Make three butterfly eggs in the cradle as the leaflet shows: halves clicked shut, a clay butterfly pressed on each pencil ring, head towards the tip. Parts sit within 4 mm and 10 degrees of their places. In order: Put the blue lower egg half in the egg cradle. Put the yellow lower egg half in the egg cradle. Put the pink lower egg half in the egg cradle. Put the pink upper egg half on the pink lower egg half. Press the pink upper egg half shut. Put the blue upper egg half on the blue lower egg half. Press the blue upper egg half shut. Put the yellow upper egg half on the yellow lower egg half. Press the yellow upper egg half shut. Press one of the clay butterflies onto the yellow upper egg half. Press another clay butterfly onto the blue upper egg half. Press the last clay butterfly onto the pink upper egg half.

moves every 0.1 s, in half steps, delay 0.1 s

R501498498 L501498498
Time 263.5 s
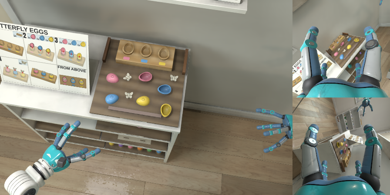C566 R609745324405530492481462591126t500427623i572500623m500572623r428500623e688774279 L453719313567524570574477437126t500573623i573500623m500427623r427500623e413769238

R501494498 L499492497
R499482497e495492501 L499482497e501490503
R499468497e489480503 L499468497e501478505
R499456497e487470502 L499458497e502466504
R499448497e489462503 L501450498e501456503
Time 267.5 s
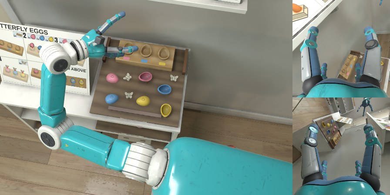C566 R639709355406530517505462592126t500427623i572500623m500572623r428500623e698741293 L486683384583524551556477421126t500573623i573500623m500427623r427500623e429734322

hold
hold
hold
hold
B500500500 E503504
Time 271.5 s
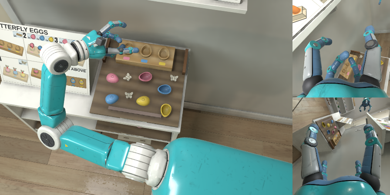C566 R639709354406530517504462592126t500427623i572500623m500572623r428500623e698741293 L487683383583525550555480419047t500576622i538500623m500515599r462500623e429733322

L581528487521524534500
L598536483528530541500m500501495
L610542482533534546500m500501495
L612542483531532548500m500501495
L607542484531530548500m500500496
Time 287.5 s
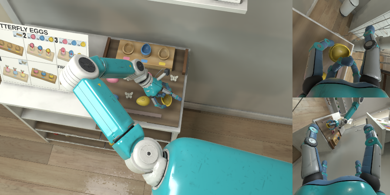C566 R639709355406530517504462592126t500427623i572500623m500572623r428500623e698742294 L526782376568571479568429479045t500576623i532500625m500517579r468500625e451693354

L497488543500436500500
L497488543500436500500
L499490544500436500500
L501492543500436500500
L501492543499436502500
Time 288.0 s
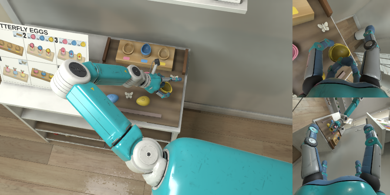C566 R639709355406530517504462592126t500427623i572500623m500572623r428500623e698741294 L526780388569570517568429517045t500576623i532500625m500517579r468500625e447692350

L501492543499436502500
L503494544500436500500
L501496543502436501500e523508524
L501496543501438503500
L503494544499438502500
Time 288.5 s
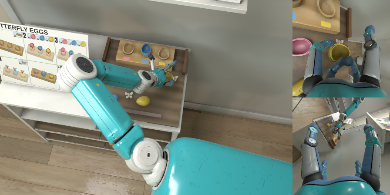C566 R639709355406530517504462592126t500427623i572500623m500572623r428500623e698741293 L526779402544571555544430556045t500576623i532500625m500517579r468500625e454691355

L504494547500436500500
L502496546502436501500
L502498546501436503500
L505498545499436502500
L504498547500436500500
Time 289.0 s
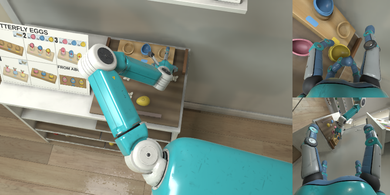C566 R639709355406530517505462592126t500427623i572500623m500572623r428500623e698741293 L526779414510571569509430571045t500576623i532500625m500517579r468500625e466692364

L502500546502436501500
L502502546501436503500
L504500547499436502500
L505502548499438502500
L505504545499440502500
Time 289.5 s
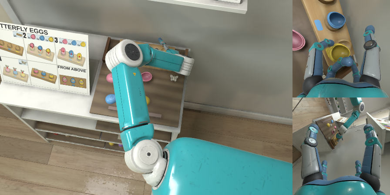C566 R639709355406530517505462592126t500427623i572500623m500572623r428500623e698741293 L525779429465571561464430562045t500576623i532500625m500517579r468500625e491699373

L502508539500446500500
L502510532500458500500
L499506516500478500500
hold
L498496499502500501500
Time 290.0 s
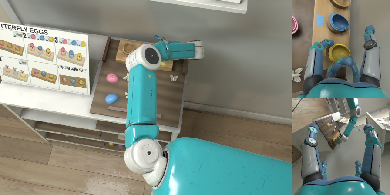C566 R639709355406530517505462592126t500427623i572500623m500572623r428500623e698741293 L525781435448572547447430548045t500576623i532500625m500517579r468500625e502707374

hold
hold
L500504500
L499510502500502500500
L500514500e507506500
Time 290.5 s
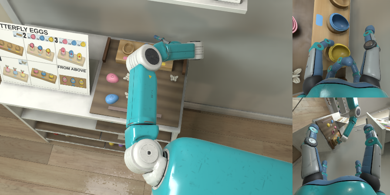C566 R639709355406530517504462592126t500427623i572500623m500572623r428500623e698741293 L525783435448571547448430548045t500576623i532500625m500517579r468500625e503708374

L499510497
L499504497
hold
hold
hold
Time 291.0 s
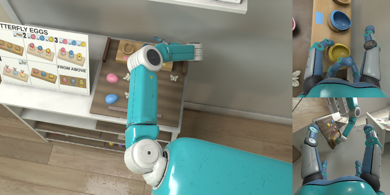C566 R639709355406530517504462592126t500427623i572500623m500572623r428500623e698742294 L525785435448571548448430548045t500576623i532500625m500517579r468500625e503709374

Li509500500r491500500
hold
Li510500500r490500500
L500496500i506500499r494500499
Li501500499r499500499
Li498500499r501500499
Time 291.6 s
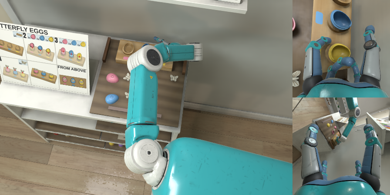C566 R639709355406530517504462592126t500427623i572500623m500572623r428500623e698742294 L525785435448571547448430548045t500576623i542500624m500517579r459500624e503709374

Li498500499
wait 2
L495478492500490500500
L490460486498478499500
L483458478498464496500
L477466472498454496500
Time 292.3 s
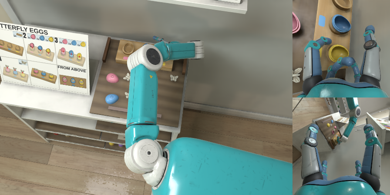C566 R639709355406530517504462592126t500427623i572500623m500572623r428500623e698742294 L524781434445572543444430545045t500576623i540500623m500517579r460500624e503707374

L475474468499446497500
L472480466498442499500
L471488463498442496500
L473492464498442496500e498508499
L472496466499442497500e498506499
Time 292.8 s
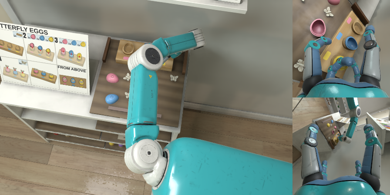C566 R639709355406530517504462592126t500427623i572500623m500572623r428500623e698742294 L517775424434575508426434509045t500576623i540500623m500517579r460500624e503708374

L472498466499442497500
L470504465500442496500
L470508465500442496500
L470514465502444497500
L473520467502448497500
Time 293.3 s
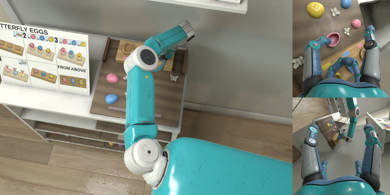C566 R639709355406530517504462592126t500427623i572500623m500572623r428500623e698741293 L509777414442578474429437468045t500576623i540500623m500517579r460500624e498711374

L478530475501460498500
L486534482501472498500
L495522490501486498500
L498506496
L499498497500500500500
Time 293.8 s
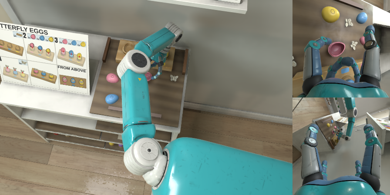C566 R639709355406530517504462592126t500427623i572500623m500572623r428500623e698741293 L506784409453579461440439449045t500576623i540500623m500517579r460500624e494716374

hold
L499502497
L499526494
L496550491
L495546492
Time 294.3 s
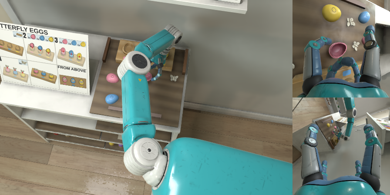C566 R639709355406530517504462592126t500427623i572500623m500572623r428500623e698741293 L505790408453579460440438449045t500576623i540500623m500517579r460500624e494720373

L498528496
L499512497
hold
hold
hold
Li493500501r508500501
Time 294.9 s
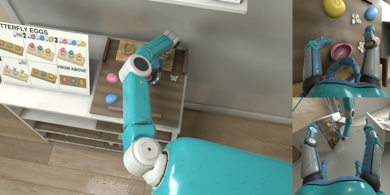C566 R639709355406530517504462592126t500427623i572500623m500572623r428500623e698741293 L505794407453579461440438449045t500576623i540500623m500517579r460500624e495722373

hold
Li492500501r508500501
Li491500500r509500500
Li491500499r510500499
Li491500499r510500499
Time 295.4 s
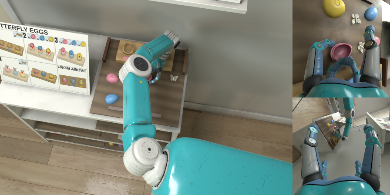C566 R639709355406530517504462592126t500427623i572500623m500572623r428500623e698741293 L505794407453579461440438449045t500576623i530500624m500517579r470500625e495722373

Li490500498r511500497
Lr512500497
hold
Lr511500497
Li490500498r510500497
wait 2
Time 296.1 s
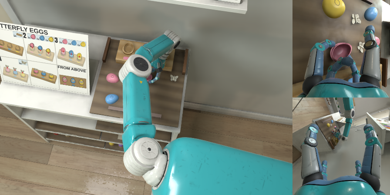C566 R639709355406530517504462592126t500427623i572500623m500572623r428500623e698741293 L505794407453579461440438449045t500576623i529500625m500517579r473500625e495722373

L500488500
L500478500e501482503
L500464500
L498458499
L499470497
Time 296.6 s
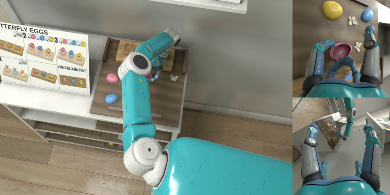C566 R639709355406530517504462592126t500427623i572500623m500572623r428500623e698741293 L505789408453579461439439449045t500576623i529500625m500517579r473500625e494719373

L499486497
hold
hold
L495482508500514500500
L489470517500532500500
